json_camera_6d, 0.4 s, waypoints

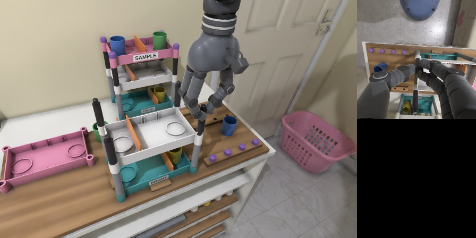R 63 -27 507, -5 76 65, -90 25 -36, 5, tips 0 -13 176, 15 16 178, -15 13 178. Base. Camera 577, 6 -75 -66
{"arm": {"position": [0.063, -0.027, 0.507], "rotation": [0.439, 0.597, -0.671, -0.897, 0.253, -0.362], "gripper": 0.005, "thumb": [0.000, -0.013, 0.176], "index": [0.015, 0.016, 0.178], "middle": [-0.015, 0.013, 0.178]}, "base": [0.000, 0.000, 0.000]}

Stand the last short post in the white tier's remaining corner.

{"arm": {"position": [0.063, -0.019, 0.514], "rotation": [0.439, 0.597, -0.671, -0.897, 0.253, -0.362], "gripper": 0.000, "thumb": [0.000, -0.005, 0.173], "index": [0.015, 0.007, 0.175], "middle": [-0.015, 0.006, 0.175]}, "base": [0.000, 0.000, 0.000]}
